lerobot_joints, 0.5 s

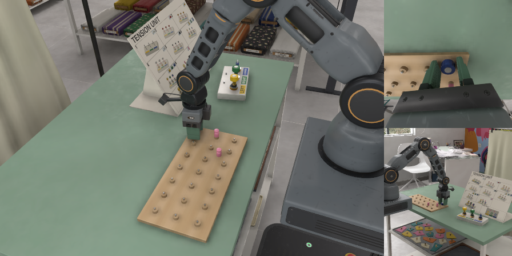R joints 9 47 106 1 27 -22, 493 -71 28, 0 1 -100, 20 -98 -1, 36. Torso joints 496. Base. Camera 153 664 701, 33 -70 -63, -92 -40 -4
{"j1.pos": 9.5, "j2.pos": 46.6, "j3.pos": 106.1, "j4.pos": 0.9, "j5.pos": 27.2, "j6.pos": -21.9, "grip.pos": 38, "t1.pos": 496.2, "forward.pos": 0.0, "left.pos": 0.0, "turn_left.pos": 0.0}

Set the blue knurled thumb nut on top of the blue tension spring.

{"j1.pos": 9.6, "j2.pos": 46.2, "j3.pos": 106.2, "j4.pos": 0.9, "j5.pos": 27.5, "j6.pos": -21.9, "grip.pos": 24, "t1.pos": 496.3, "forward.pos": 0.1, "left.pos": 0.0, "turn_left.pos": 0.0}
